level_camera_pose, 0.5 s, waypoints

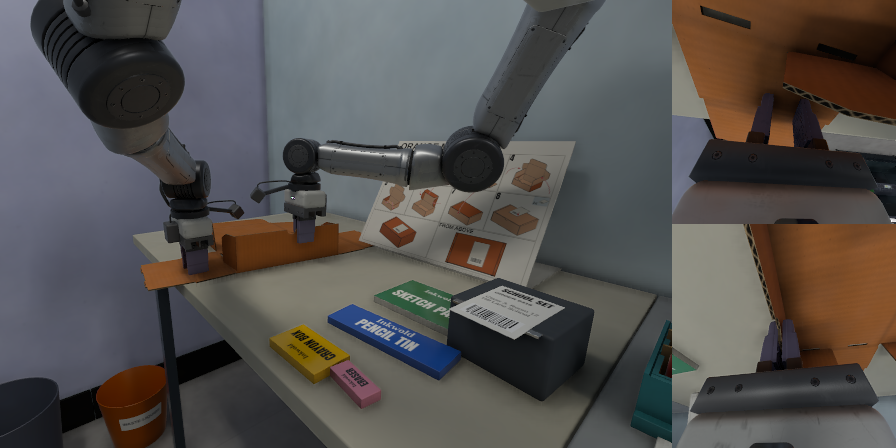R -68 201 729, -2 100 -3, -55 1 83, 3. L -283 243 661, -2 100 5, 60 5 -80, 27. Base. Camera 260, 0 23 97, 100 -1 0
R483550432498600497445501583003 L429561415498600505560505420027 B500500500

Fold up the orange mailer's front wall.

R488551435501600499443502582000 L433565412498600503559504420030
